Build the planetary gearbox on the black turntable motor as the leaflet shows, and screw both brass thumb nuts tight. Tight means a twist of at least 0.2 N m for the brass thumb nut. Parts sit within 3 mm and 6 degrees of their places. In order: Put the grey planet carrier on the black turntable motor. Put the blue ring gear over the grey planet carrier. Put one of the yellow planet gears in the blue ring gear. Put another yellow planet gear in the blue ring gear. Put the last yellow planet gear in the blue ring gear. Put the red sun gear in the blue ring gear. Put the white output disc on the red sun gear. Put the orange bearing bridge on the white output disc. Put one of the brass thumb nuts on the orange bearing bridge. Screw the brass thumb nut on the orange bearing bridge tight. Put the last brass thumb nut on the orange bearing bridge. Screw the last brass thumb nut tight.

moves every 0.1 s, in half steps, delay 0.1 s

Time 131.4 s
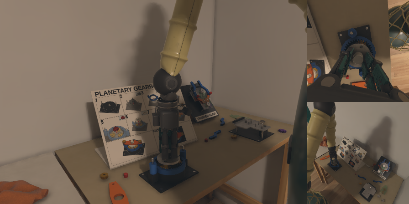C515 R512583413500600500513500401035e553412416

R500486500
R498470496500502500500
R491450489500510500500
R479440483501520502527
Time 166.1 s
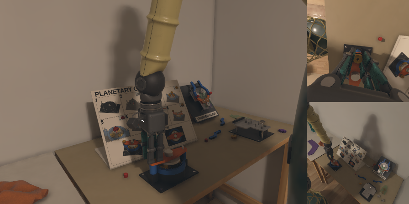C515 R499581403501600500455500589022e534411379

hold
R499498498499498503514
R499498498499498503509
R499500498500498500500
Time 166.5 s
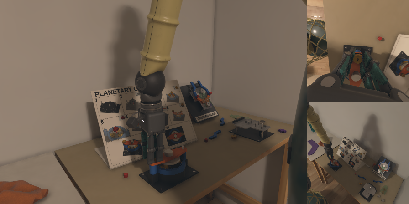C515 R499581403500600500456500590032e534411379

hold
R500500500500486500500
R502498499500444500500
R502500499500408500500
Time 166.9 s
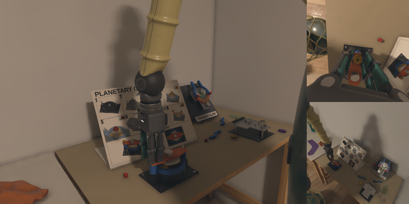C515 R499581403500600500447500585031e535411379

R500500500502394499500
R500500500502392499500
R500500500501394497500
R500500500499394498500
